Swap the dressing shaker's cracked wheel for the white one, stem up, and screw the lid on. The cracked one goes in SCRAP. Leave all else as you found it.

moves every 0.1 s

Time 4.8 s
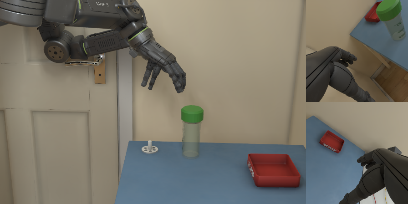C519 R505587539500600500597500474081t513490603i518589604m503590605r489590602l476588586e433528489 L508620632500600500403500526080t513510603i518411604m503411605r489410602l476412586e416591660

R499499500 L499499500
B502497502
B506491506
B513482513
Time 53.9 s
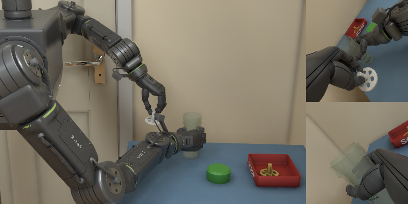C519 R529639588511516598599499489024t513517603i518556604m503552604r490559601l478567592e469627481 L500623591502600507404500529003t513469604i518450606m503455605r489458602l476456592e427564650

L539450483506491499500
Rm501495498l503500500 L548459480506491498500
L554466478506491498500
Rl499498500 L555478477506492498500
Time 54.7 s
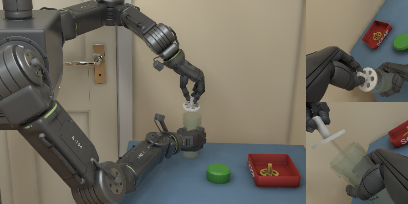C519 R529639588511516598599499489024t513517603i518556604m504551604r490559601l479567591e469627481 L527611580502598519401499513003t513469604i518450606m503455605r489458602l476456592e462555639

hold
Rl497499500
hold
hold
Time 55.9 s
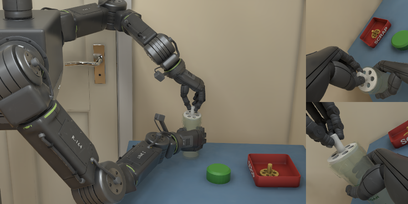C519 R529639588511516598599499489025t513516603i518556604m504551604r490559601l479568592e469627481 L527618581503598517401500512003t513469604i518450605m503455605r489458602l476456592e464558639

Rt499525494r500495498l499500500 L499511504488500498500
L499511506485500498500
L499509506485500498500
L499506504488500498500
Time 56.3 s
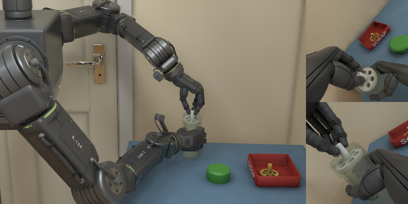C519 R529639588511516598599499489025t513517603i518556604m504551604r490559601l477568592e469627481 L527622582505600502401504512003t513469604i518450605m503455605r489458602l476456592e458561642

Rt498524495l504501499 L499503502
hold
Rt499525494l499499500
hold
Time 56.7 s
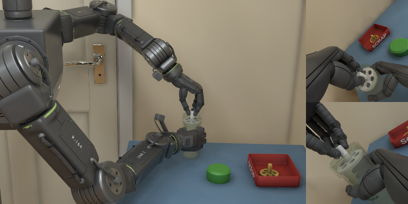C519 R529639588511516598599499489025t513516603i518556604m504551604r490559601l478568592e469627481 L527622582506600498401506512003t513469604i518450605m503455605r489458602l476456592e455562644

hold
Rl500498500
Rt498524495l504500500
L500501499
Lt503492498i499509497m500501500
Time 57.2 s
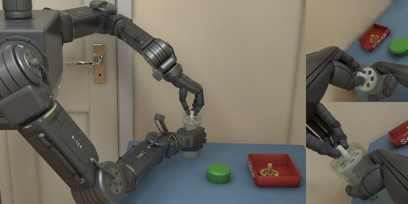C519 R529639588511516598599499489025t513516603i518556604m504551604r490559601l479568592e469627481 L527622582506600498401506512003t513469604i518450605m503455605r489458602l476456592e455562644

Rt499525494l498500500
hold
L499501500
Rl499499500
hold
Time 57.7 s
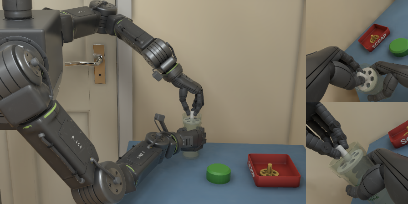C519 R529639588511516598599499489025t513517603i518556604m504551604r490559601l477568592e469627481 L527622582506600498401506512003t513469604i517450605m503455605r489458602l476456592e455562644

Rl504500499 Lt502493498i500506498
L500501499500497501500t501498500i500502500
Rl499498500 L500501499500495501500t500501500i500499500m500499500r500499500l500499500
L500499499500495500500t500502500m500498500r500498500l500498500
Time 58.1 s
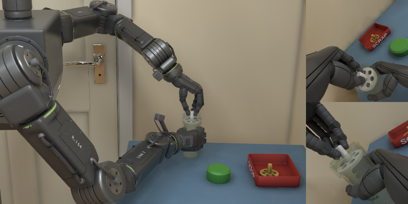C519 R529639588511516598599499489025t513517603i518556604m504551604r490559601l479567591e469627481 L527622582505600498401505509005t513470605i518449606m503455605r489458602l476456592e455563643

L500497499t500502500i500498500m500497500r500497500l500497500
Rl504499500 L499493499500497500500t500502500i500498500m500497500r500497500l500497500
L500490498500496500500t500505500i500495500m500493500r500493500l499493500
L503487493501493501500t500510500i500490500m500488500r500486500l500486500
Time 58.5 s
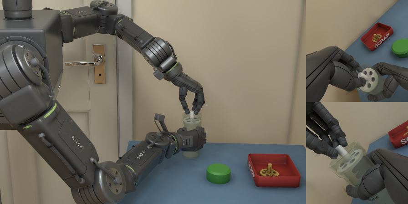C519 R529639588511516598599499489025t513517603i518556604m504551604r490559601l480567591e469627481 L527621582505600498400506505011t513473605i518446606m503451605r489453602l476452592e456562643

Rl497499501 L507487485501490501500t500515500i500486500m500487501r500482500l500484500e522492489
L512495475500486501500t500517500i500483500m500485501r500481500l500482500e536494480
L516505467500484501500t500518499i500483499m500482500r500481500l500481499
Rt498524494r500495499l504502499 L518516463500482501500t500518500i500482500m500481500r501485500l500482497
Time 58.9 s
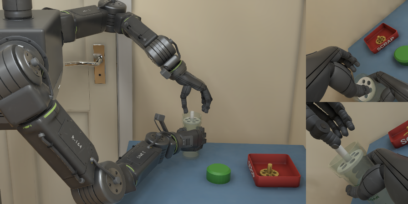C519 R529639588511516598599499489025t513516603i518556604m504551604r490559601l477567592e469627481 L530619576504600499400504492048t513491605i518427606m503432606r489431603l476429592e465561638

L519522461500481501500t500518499i500484499m500480500r500483500l501485495e552500457
Rt499524494l499499500 L518525461500481501500m500486500l501490495e552496450
L518526461500481501500m500492499r500491499e549491447
L518527462500481501500r500495499e545491443
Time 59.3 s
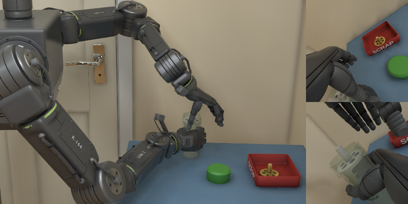C519 R529639588511516598599499489024t513517603i518556604m504551604r490559601l477568592e469627481 L536626564502600499404502471080t512509604i518412605m503413606r489414603l477415587e482560624

Rt498524495l504501499 L518527463500481501500t500501500e541492438
L517529464500481501500e536494436
Rt499524494l499498500 L516530467501482501500e530497437
L514531473501483501500e523502443
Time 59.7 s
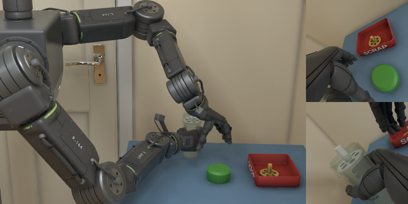C519 R529639588511516598599499489025t513516603i518556604m504551604r490559601l480568591e469627481 L541635554501600500411501454080t512510603i518412604m503412605r489411602l477414587e494558604

L510530480500485501500e517506451
Rt498524495l504500500 L506525488500488500500e510505466
L503518494500492500500e506504477
Rt499524494r500495498l499498500 L501510498e503501487
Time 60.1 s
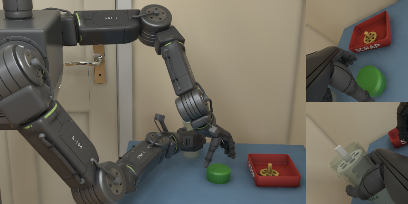C519 R529639588511516598599499489025t513516603i518556604m504551604r490559601l480568592e469627481 L545644547500600500420500439080t512510603i518412604m503412605r489411602l477414587e498560591

Rt499525494l497499500
hold
Rl504500500
hold
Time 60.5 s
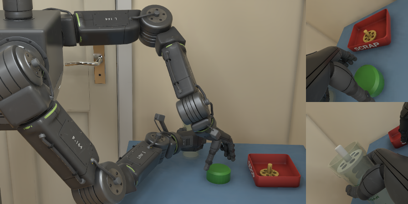C519 R529639588511516598599499489025t513516603i518556604m504551604r490559601l478567591e469627481 L545646547500600500421500438080t512510603i518412604m503412605r489411602l477414587e499559589

Rl499498500
Rl497499500
hold
Rt498524494l504500500
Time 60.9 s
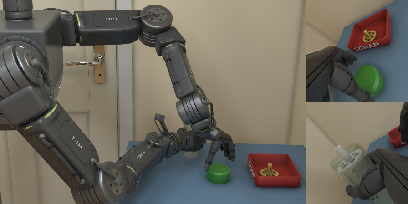C519 R529639588511516598599499489025t513516603i518556604m504551604r490559601l477567591e469627481 L545646547500600500421500438080t512510603i518412604m503412605r489411602l477414587e499559589

hold
Rt499525494l499498500
Rl497499500
hold
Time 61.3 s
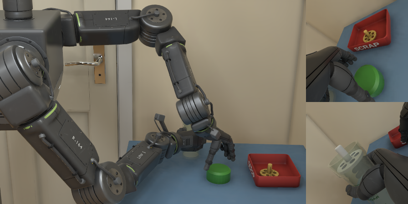C519 R529639588511516598599499489025t513517603i518556604m504551604r490559601l478567591e469627481 L545646547500600500421500438080t512510603i518412604m503412605r489411602l477414587e499559589

Rm499495498l504500500
hold
Rl499498500
Rl497499500 L500505501t500494501i500508501m500506500r500506500l500505503
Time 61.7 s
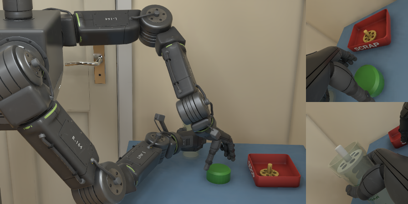C519 R529639588511516598599499489025t513517603i518556604m503552604r490559601l480567592e469627481 L545646547500600500421500438080t512510603i518412604m503412605r489411602l477414587e499559589

L499515501500499499500t500488501i500513501m500512500r500512500l500510504
Rt498524495l504500500 L499522501t500488501i500513500m500513500r500513500l500510504
L499521500i500504499m500505500r500506500l500505502
Rt499525494l499498500 L500515500t500496499m500505500r500505500
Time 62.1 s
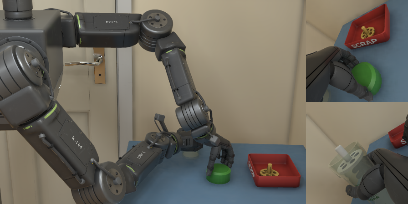C519 R529639588511516598599499489025t513516603i518556604m503552605r490559601l480568592e469627481 L545651547500600500422500438063t512500606i518424605m503424605r489424602l478427592e499563588

Rl497499500 Lt500494501i500507501m500503500r500505500l499500500
Lt501481502i500515501m500507500
Rt498524494r500495499l504500500 Lt502467499i499520499m500509499
hold
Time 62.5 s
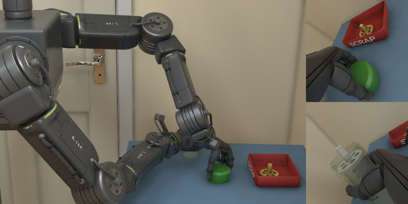C519 R529639588511516598599499489025t513517603i518556604m503552605r490559601l478567591e469627481 L545653548501600500422501438060t512498606i518425606m503425605r490428602l477427592e499565588

Rt499524494l499498500 Lt502468497i499520498m501510499r500502500l500502499
Rl497499500 L500498500
L500492500t501469497
Rt498524495l504500500 L500478500500498500500m501511499r500505500
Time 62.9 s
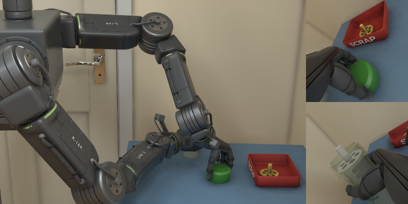C519 R529639588511516598599499489024t513517603i518556604m503551605r489558601l477567591e469627481 L545652548500600500422500438059t513497606i518425605m503425605r489429602l477429591e499564588

L499460500500494500500e499472503
Rt499524494l499498500 L499445500500490500500e498457499
Rt499525494l497499500 L499434500500487500500e496448496
L497430504500485501500e492441494
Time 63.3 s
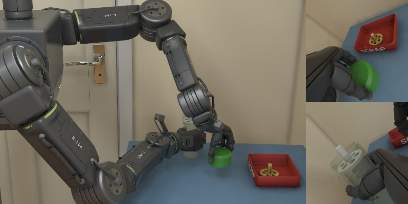C519 R529639588511516598599499489025t513517603i518556604m503551605r490558601l478567591e469627481 L545637548501600500428501431059t513498606i518425605m503425605r489431602l477429591e499553589

Rt498524495l504499500 L493429512500485501500e486435497
L487436524500484501500e480435504
Rt499525494l499498500 L480447539500484500500e474436510
L475461552500484500500e470445519
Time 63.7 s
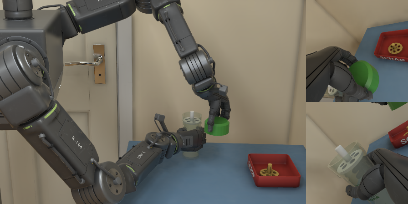C519 R529639588511516598599499489025t513516603i518556604m503551605r490558601l479567592e469627481 L542617554501600500440500420059t513498606i518426605m503425605r489431602l477429591e493533590

L471474561500484501500e470460530
Rt498524494l504499500 L469486563500484501500e472475538
L469495562500484501500e475487540
L475504551501487501500
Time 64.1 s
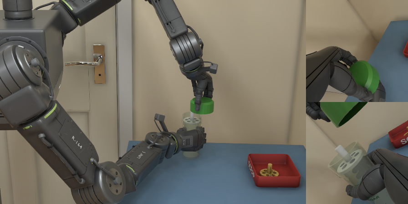C519 R529639588511516598599499489024t513517603i518556604m503551605r490558601l480567591e469627481 L533610573501600499455500411059t513498606i518426605m503425605r489431602l477429591e484522600

Rt499524494l497499500 L483511534501490501500
L491513519
hold
Rt498524495l504499500 L498504503500498500500
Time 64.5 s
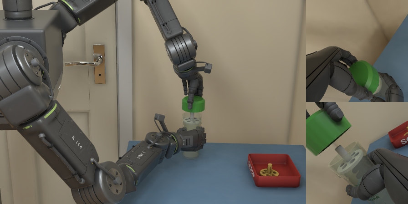C519 R529639588511516598599499489024t513517603i518556604m503551604r489558601l477567591e469627481 L528614582500600500462500407059t513498606i518426605m503425605r489431602l477429591e482523606

Lt500468497r501503500
L499500500
Rt499525494l498499500
hold
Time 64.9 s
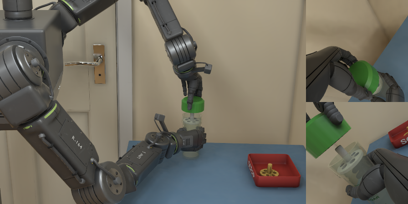C519 R529639588511516598599499489025t513516603i518556604m503551604r490558601l478567591e469627481 L528614582500600500463500407059t512497606i518425605m503425605r490430602l477429591e482523606

L499502499
Rt498524494l504500500 L498505499
L498509499
Rt499524494l499498500 L499512500
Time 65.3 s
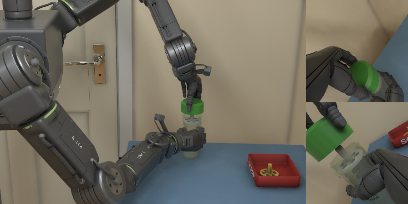C519 R529639588511516598599499489024t513517603i518556604m503551605r490558601l480567592e469627481 L528616582500600500463500407059t512497606i518426605m503425605r490430602l477429591e482524606

Rl497499500 L499513500
L500512500
Rt498524495l504500500 L500510500
L500508500
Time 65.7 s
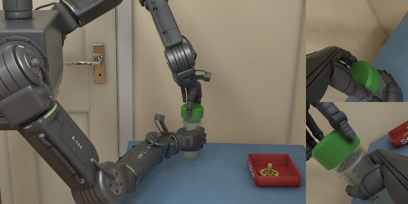C519 R529639588511516598599499489025t513517603i518556604m503551605r490558601l478567591e469627481 L528619582500600500463500407059t512497606i518426605m503425605r490430602l477429591e484526605

Rt499524494l499498500 L499506499
Rt499525494l497499500
L499502499
Rt498524495m501495498l504499500
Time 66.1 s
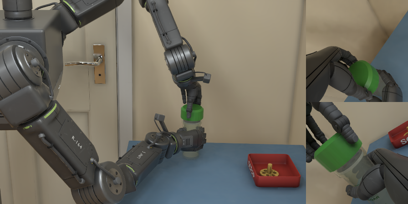C519 R529639588511516598599499489025t513516603i518556604m503551605r489558601l477567591e469627481 L528620582501600500463500407059t512497606i518425605m503425605r490430602l477429591e485527605

hold
Rt499525494l499497500
Rl497499500
L499502499500508501500
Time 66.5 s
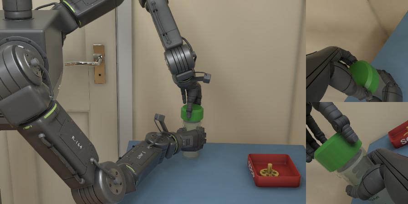C519 R529639588511516598599499489025t513516603i518556604m504551604r490558601l477567591e469627481 L528620582501600500463500407059t512497606i518425605m503425605r490430602l477429591e485527605

Rt498524494l504499500 L499502499500522501500e493496508
L499502499500538500500e486498523
Rr500495498l499497500 L499502499499552500500e476510545
Rt499524494l497499500 L498503498499561501500e466529566
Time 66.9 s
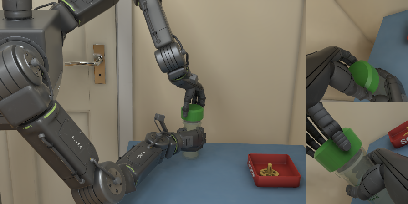C519 R529639588511516598599499489024t513517603i518556604m504551605r490558601l479567591e469627481 L528620582500600500435500424059t512497606i518426605m503425605r490430602l477429591e481527611

Rt498524495l503501500 L498503498499566501500e456545577
Rl504499500 L498503499499568500500e449555574
Rt499524494l499497500 L497502500499568499500e446556564
Rt499525494l497499500 L497502500499568499500e450550549
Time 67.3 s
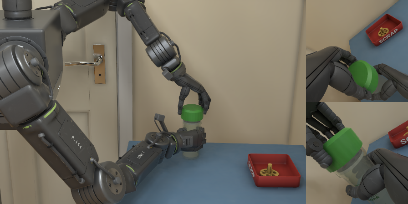C519 R529639588511516598599499489025t513516603i518555604m504551604r490558601l479566591e469627481 L527621581498600500400498496059t511497606i518425605m503424605r490429602l477429591e467541634

L497503501499567500500e461542533
Rt498524494l504499500 L497503501499565500500e475529519
L498503502499563500500e489523509
Rt499525494l499498500 L499502502499561499500t503470497i499522498
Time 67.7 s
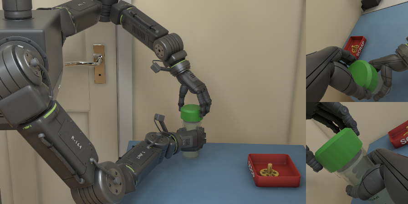C519 R529639588511516598599499489024t513516603i518555604m504551604r490558601l480567591e469627481 L527621582498600502422498562059t512496606i518424605m503424605r490429602l477429591e457552642

L499502502498563500500
L499502501498565500500
Rt498524494l504499500 L499502500498568501500
L499503500498569501500e539511476
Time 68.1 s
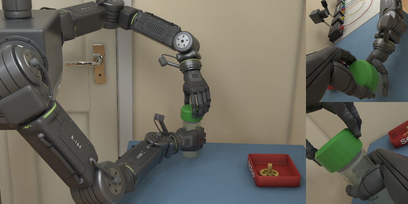C519 R528639588511516598599499489025t513516603i518556604m504551604r489558601l478567591e469627482 L527621582500600502472498596059t514496606i517424605m503424605r490429602l477429591e461558640

L499502500498569501500
Rt499525494l497499500 L499502500499568501500t499470497m501512499e547500464
L499503499499562501500e546484459
L499502499500553501500e543465454
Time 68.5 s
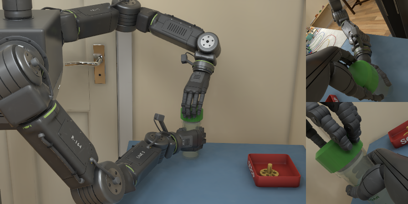C519 R528639588511516598599499489024t513516603i518555604m504551604r489558601l477567591e469627481 L527621582500600500550500586059t512498606i517426605m503425605r490430602l477429591e475558630

Rt498524494r500495499l505499500 L500502500501535501500
L500501501501519501500t501467497i499519498m501509499e517479477
Rt499525494l499497500
Rl497499500
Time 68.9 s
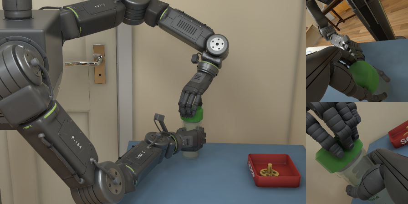C519 R528639588511516598599499489025t513516603i518556604m504551604r490558601l479566591e469627481 L527621582499600500569500573059t512498606i517426605m503426605r490431602l477429591e482550622

hold
Rt498524494l504499500
L500500500500500500500
Rt499525494l499497500
Rl497499500
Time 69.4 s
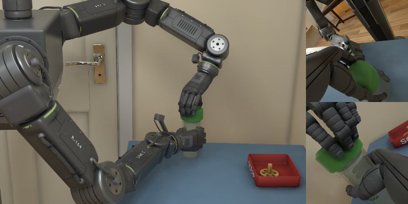C519 R529639588511516598599499489024t513516603i518556604m504551604r490558601l480567591e469627481 L527621582499600500569501572059t512498606i517426605m503426605r490431602l477429591e482549621

Rt498524495l503501500
Rt498524494l505499500
Rt499525494l499498500
Rl497499500
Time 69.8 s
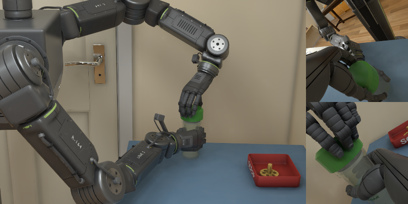C519 R529639588511516598599499489025t513516603i518556604m504551604r490558601l479567592e469627481 L527621582499600500569501573059t512498606i517426605m503426605r490431602l477429591e482549621

hold
Rt498524494l504500500 Lt501470498i500517499m501508499r500502499
L500501500500498500500t500487501i500508500m500504500r500501500
Rt499525494l499498500 L500502500501495500500t500501500i499500500m500499500r500500501
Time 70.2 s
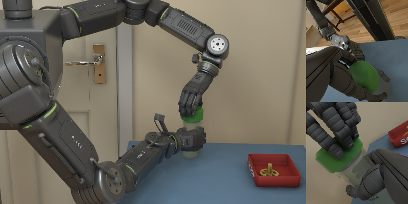C519 R529639588511516598599499489024t513517603i518556604m504551604r490558601l480567592e469627481 L527621582499600500569501573060t512498606i518426605m503425605r489430602l477429591e482549622

Rr500495498l497499500 L499502500501484500500t500501500i499499500r500499500l500499500
L499502500501469500500t501501500i500499500m500499500r500498500l500498500e480507523
Rt498524494l505500500 L499502499501453499500t501501500i500498500m500498500r500498500l500497500e467515536
L498501499500440499500t501503500i500497500m500496500r500496500l500496500e456519543
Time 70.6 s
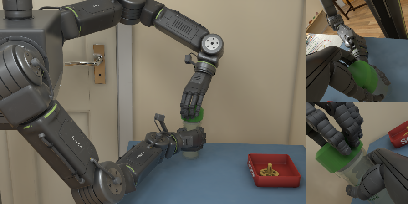C519 R529639588511516598599499489024t513517603i518556604m504551604r490558601l478567591e469627481 L527622582499600501546499589065t512501605i518423605m503423605r489428602l476427591e477551627

Rt499524494l499498500 L499499499500431499500t501507498i500488499m500488500r500491499l500490497
Rl497500500 L499498498499427499500t501508498i500490500m500490500r500487500l500488495
L500497497499429499500i500494500m500494500r500490500e460496525
Rt498524495l504500500 L500497496498434498500t500503499r500493500
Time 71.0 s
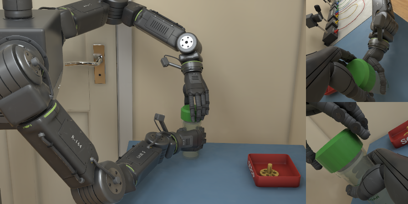C519 R529639588511516598599499489024t513517603i518556604m504551604r490558601l477567592e469627481 L526622583498600503472496596080t513509604i518412605m503412605r489415602l476415587e463553639

L500497495498439498500t500499500m500501500e476492512
Rt499524494l499498500 L500497495498442498500e485503508
Rt499525494l497500500 L501498495498443499500e491517507
L503498497499439498500l500501500e501522502
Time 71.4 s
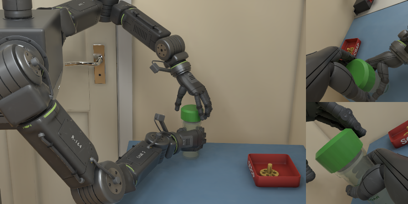C519 R529639588511516598599499489024t513517603i518556604m504551604r490558601l478567592e469627481 L526622582497600502419496558080t513508604i518413605m503413605r489413602l476413586e457553642

Rl505500499 L505498499499433497500
L506497499500428496500l500501501e528507486
Rl499498500 L506497499500426496500e543497473
L505498498501425497500e555477459
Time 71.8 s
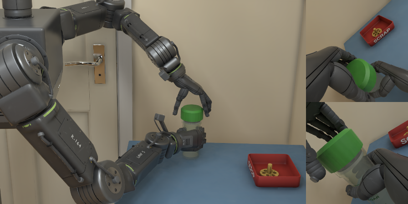C519 R529639588511516598599499489025t513516603i518556604m504551604r490558601l480567591e469627481 L527622581497600500400497498080t513508604i518413605m503413605r489413602l476414587e463556639

L503499498501425498500l500499500e560450442
Rt498524494l505499500 L502497501503428498500e556435429
L502496505504434499500e545437427
Rt499525494l499497501 L502495506504449499500e530454440
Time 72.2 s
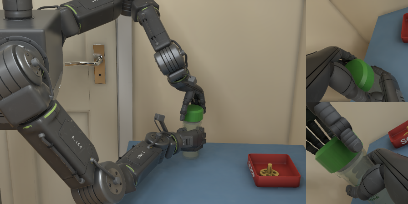C519 R529639588511516598599499489024t513516603i518555604m504551604r490558601l480567591e469627481 L528623581499600498439497421080t513508604i518412605m503413605r489413602l476415587e481541620

Rl497499501 L501496505503468499500e516473462
hold
Rt498524494l505502499 L500498501
hold
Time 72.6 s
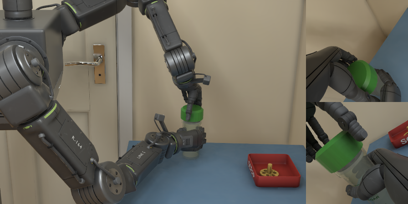C519 R529639588511516598599499489024t513517603i518556604m504551604r490558601l478568592e469627481 L528622582500600500462500407080t513508604i518413605m503413605r489413602l476415587e485534611

hold
Rt499524494l497500500
L500500500500501500500t500491501i500505500m500506500r500505500l500505502
L500500500500503500500t500486501i500511500m500512500r500511500l500510504e499494498
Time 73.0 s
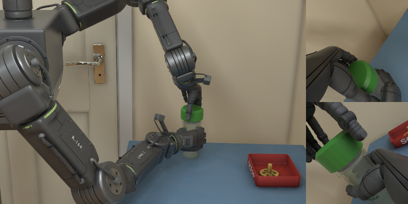C519 R529639588511516598599499489024t513517603i518556604m504551604r490558601l478568592e469627481 L528621582500600500463500407079t513506604i518415605m503414605r489414602l477416588e485534611

Rl499498500 L501499500500505500500t499491500i500512500m500512500r500512500l500509504e499492496
L500499500500506500500t499496500i500504500m500505500r500505500e498490496
L500499499500513500500m501500500r500505500l500501500
Rl506499499 L499500499500527501500t500484500i500506500m501503500r500505500l500501500
